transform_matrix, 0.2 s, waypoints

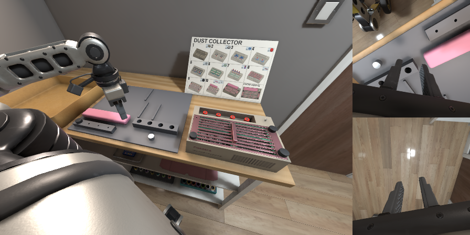R 398 -479 1091, 0 -1 -100, 77 64 -1, 31. L 245 408 930, 0 -1 -100, 33 95 0, 35. Base. Head 37 44. Camera 105 50 1221, 57 44 -69, 61 -79 0
right matrix: -0.642 0.766 -0.002 0.398 0.766 0.642 -0.006 -0.479 -0.003 -0.005 -1.000 1.091; gripper: 0.031
left matrix: -0.946 0.325 0.004 0.245 0.325 0.946 -0.006 0.408 -0.005 -0.004 -1.000 0.930; gripper: 0.035
base: 0.000 0.000 0.000
head: 0.653 0.767

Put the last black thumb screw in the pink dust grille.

right matrix: -0.643 0.766 -0.001 0.399 0.766 0.643 -0.007 -0.479 -0.005 -0.005 -1.000 1.091
left matrix: -0.974 0.225 -0.001 0.216 0.225 0.974 0.001 0.463 0.002 0.001 -1.000 0.924
